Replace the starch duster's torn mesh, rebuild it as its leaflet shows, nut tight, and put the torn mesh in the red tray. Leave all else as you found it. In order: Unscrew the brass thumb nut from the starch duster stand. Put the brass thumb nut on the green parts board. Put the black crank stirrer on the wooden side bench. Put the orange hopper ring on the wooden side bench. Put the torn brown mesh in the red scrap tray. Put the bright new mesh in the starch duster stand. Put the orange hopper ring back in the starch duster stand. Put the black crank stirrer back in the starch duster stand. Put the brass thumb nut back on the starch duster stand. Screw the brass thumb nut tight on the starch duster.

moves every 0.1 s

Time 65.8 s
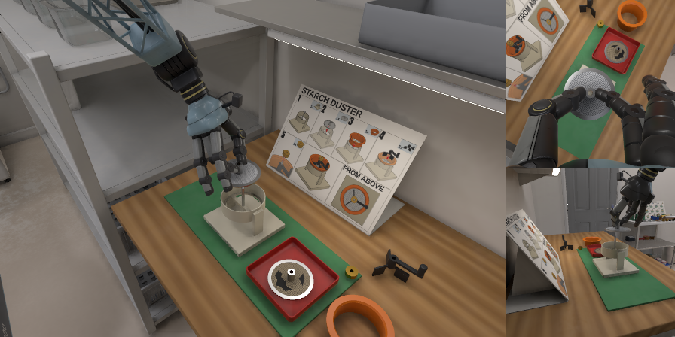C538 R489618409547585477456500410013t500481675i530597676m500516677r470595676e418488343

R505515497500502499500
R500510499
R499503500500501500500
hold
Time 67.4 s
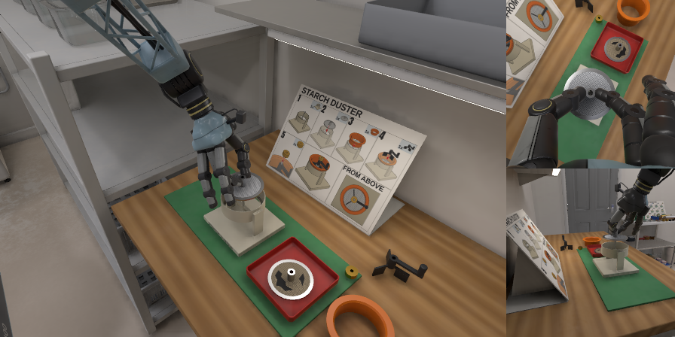C538 R490626408547585476454500411013t500481675i530597676m500516677r470595676e423491346

hold
hold
R500508500
R500516500
R500523501
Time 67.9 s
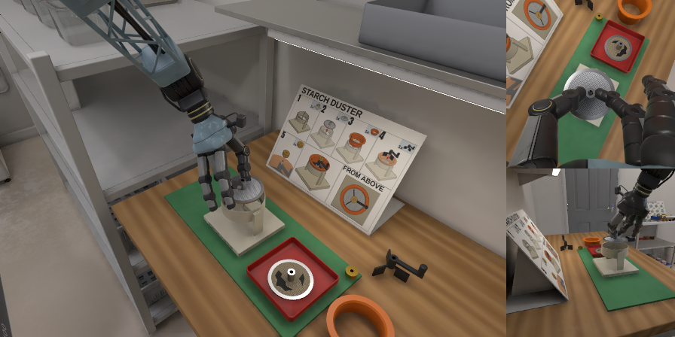C538 R490630408547585476454500411013t500480675i530597676m500516677r470595676e424492348

R500524501
R500525500
R500524499
R499519499
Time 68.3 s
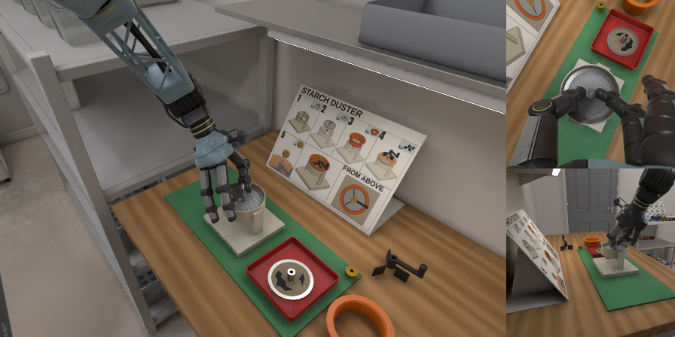C538 R490641409547585475454500411013t500481675i530597676m500517677r470595676e429497352

R499512500t500506498i500499500m500490496
R500505500t500502499m500497499
Rt500499500i500501500m500501500
Ri500501500
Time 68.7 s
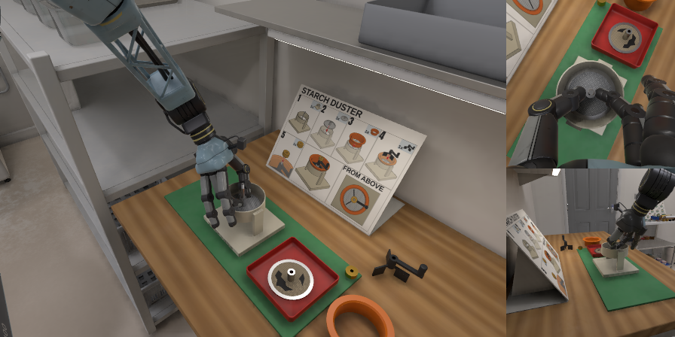C538 R490644409547585476454500411015t500479675i530597676m500518677r470595676e430499354

Rt500499500m500501500
Rt500499500
Rt500497500m500503500
Rt500493500i500509495m500507500r500510495
Rt500494500i500515491m500506500r500517491
Ri500520487r500519489
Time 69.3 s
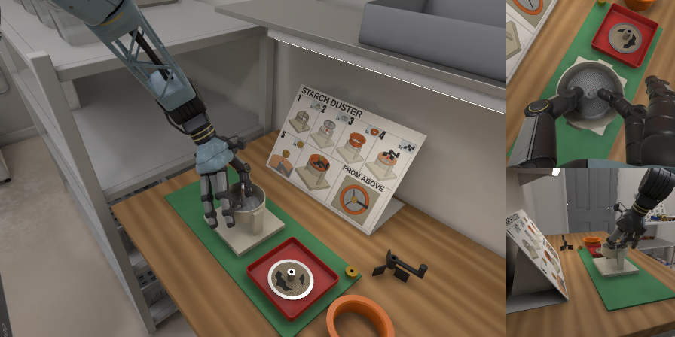C538 R490644409547585476454500411027t500474675i530605672m500524677r470604672e430499354

Ri500515490r500515489
Ri500512490m500501501r500511491
Ri500507494r500510492
Ri500505496
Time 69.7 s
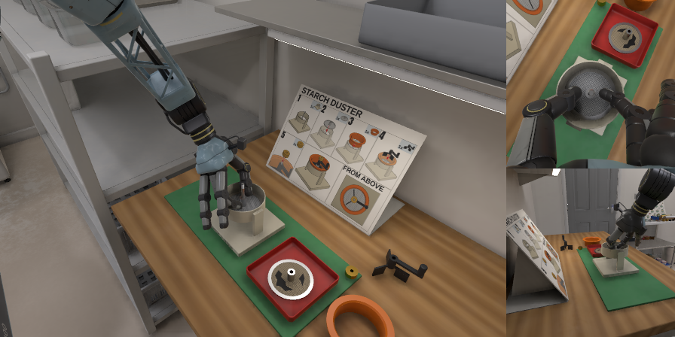C538 R490644409547585476454500411030t500472675i530621660m500526678r470621660e430499354

Rr500504497
R500498500t500498501i500501499m500502500
R500486500t500494501m500505500
R500472500t500491501m500509500
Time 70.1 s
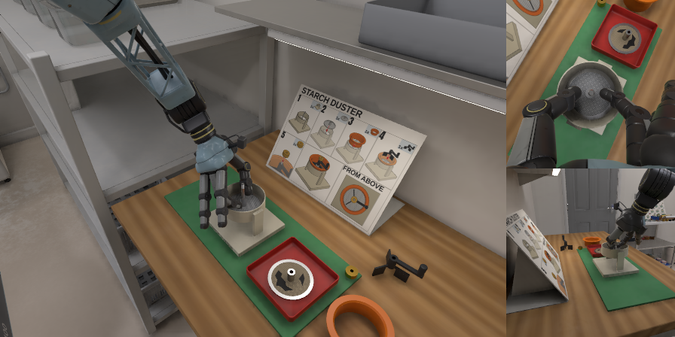C538 R490642409547585476454500411034t500471676i530624658m500528678r470625657e429498353

R499464499t500489500m500511500
R500463499t500488500m500511500
R504466495t500488500m500511500
R509471489t500488500m500511500
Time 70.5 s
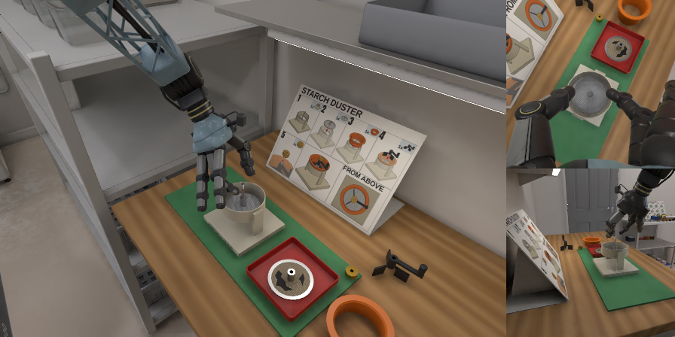C538 R491626408547585476454500411059t500458676i530624657m500540678r470625657e422491346

R519480477t500488500m500512500
R528489466t500487500m500512500
R533497460t500487500m500512500
R533502459t500487499m500512499
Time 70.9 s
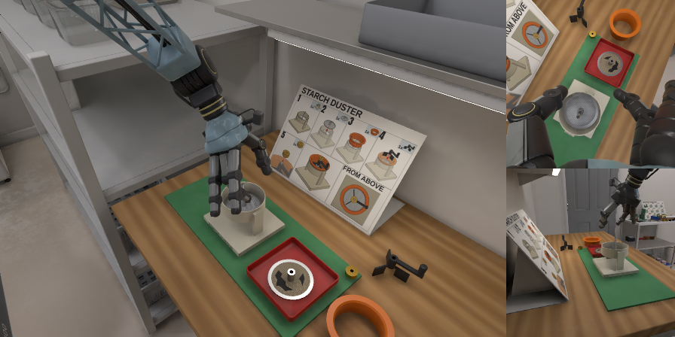C538 R501621395547585476454500411087t500444676i530624657m500555679r470625657e421487337

R533505459t500488499m500512499
R533507458t500488500m500512500
R532510459t500487500m500511500
R532512460t500487500m500511500
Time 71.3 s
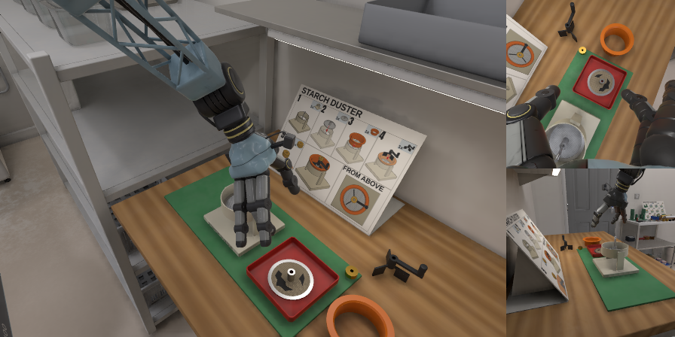C538 R515624377547585476454500411116t500430676i530624657m500569678r470625657e424488331

R532513460t500488500m500511500
R532514459t500489500m500511500
R531516460t500491500m500508500e519509484
R531517461t500493500e520510485
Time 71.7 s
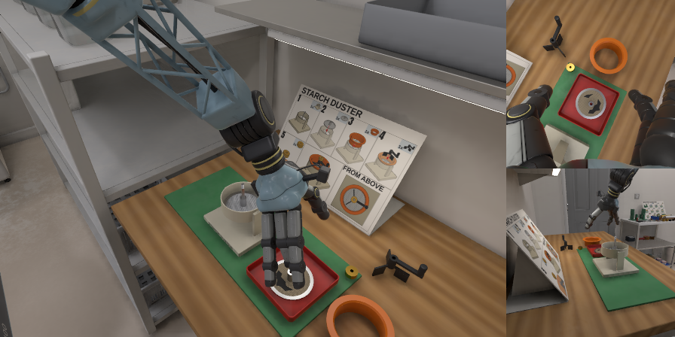C538 R529630360547585475454500411143t500417676i530624657m500583678r470625657e432491324

R531519461t500497500
R530520462
R529523463
R528525464
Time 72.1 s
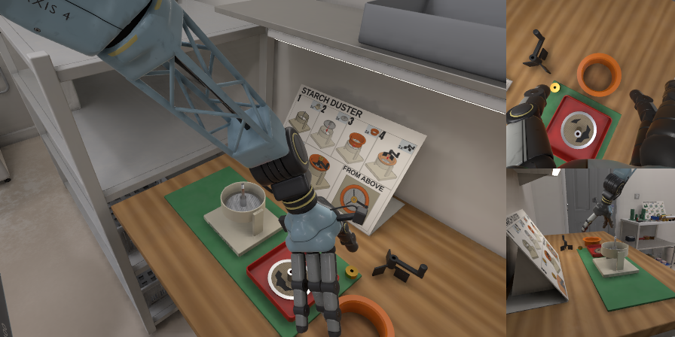C538 R542639343547585475454500411147t500414676i530624657m500584678r470625657e441497319

R525529469
R520530475
R511526486
R504519495
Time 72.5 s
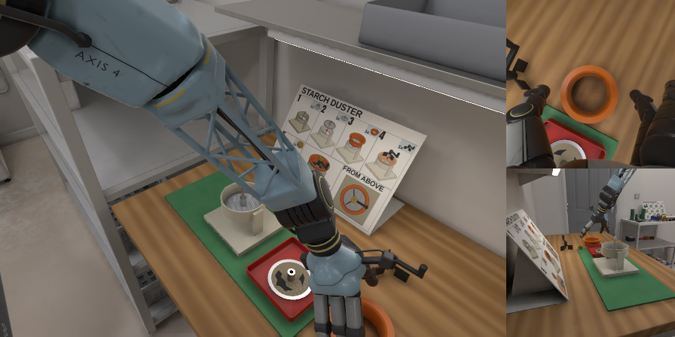C538 R550651332546585476454500411148t500413676i530624657m500584678r470625657e450504317

R500509500
hold
hold
hold
hold
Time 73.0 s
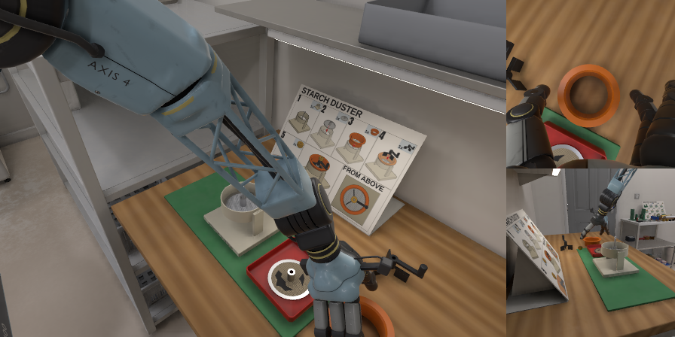C538 R550654332547585475454500411148t500413676i530624657m500584678r470625657e452505318

R500500501
hold
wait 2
R499509501
R499518501
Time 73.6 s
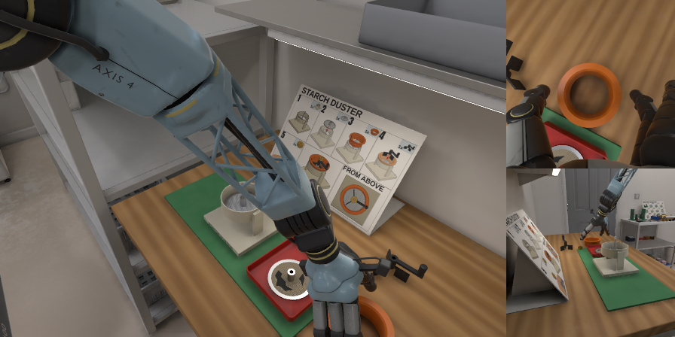C538 R550656332547585476454500411148t500413676i530624657m500584678r470625657e452506318

R500519501
R500512500
R499506500
R500502500
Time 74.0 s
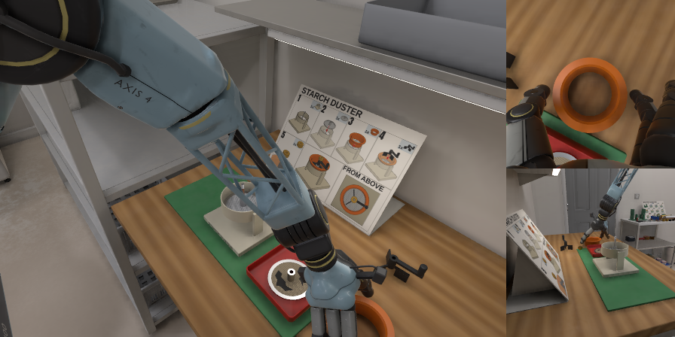C538 R550661333547585476454500411148t500413676i530624657m500584678r470625657e455509320

hold
Rt500502500m500499500
Rt500506500m500495500
Rt500509500m500492500
Rt500510500m500490500
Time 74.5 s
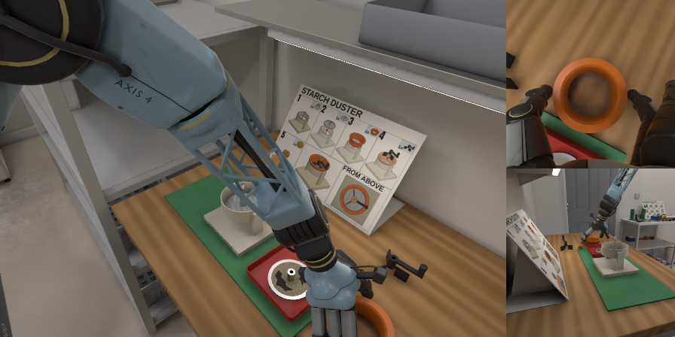C538 R550661332547585476454500411134t500421676i530624657m500577678r470625657e455509320

Rt500499500m500498500
Rt500502501i500496503m500494502r500497502
Rt500507501i500493506m500487502r500493506
Rt500511502i500492506m500484502r500493506
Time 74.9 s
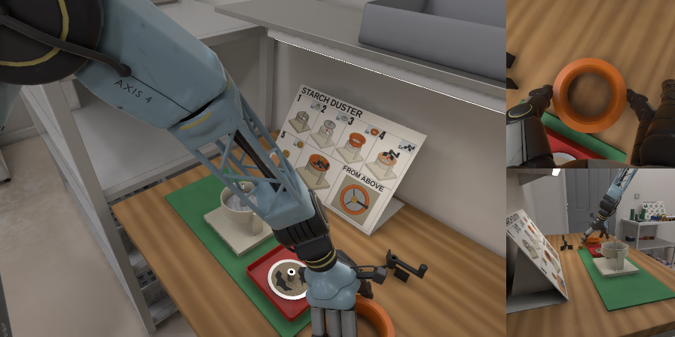C538 R550661332547585476454500411125t500423677i530620661m500571680r470620661e455509320

Rt500510501i500492506r500492506
Rt500510501i500492506m500486501r500492506
Ri500492505r500492506
Ri500492505r500492505
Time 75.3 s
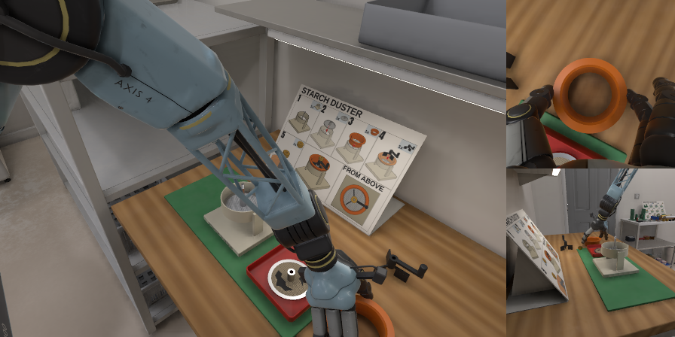C538 R550661332547585476454500411124t500424677i530610668m500571679r470611668e455509320

Ri500492505r500492505
Ri500492505r500494504
Ri500492505r500493504
R499497501i500491504r500495502
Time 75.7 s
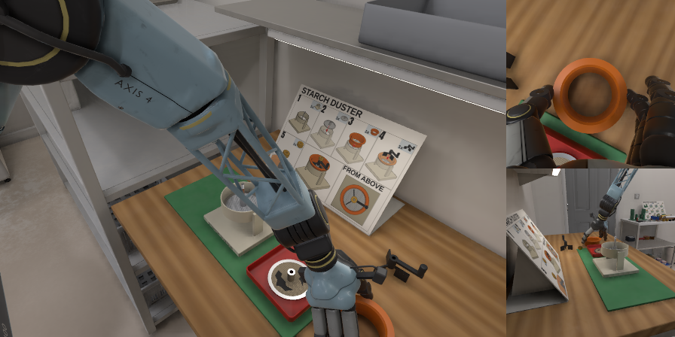C538 R550661332547585476454500411124t500424676i530600674m500571679r470602673e455509320

R497483504r500498501
R493468508i500496502r500497501
R485461518r500496502
R478463528
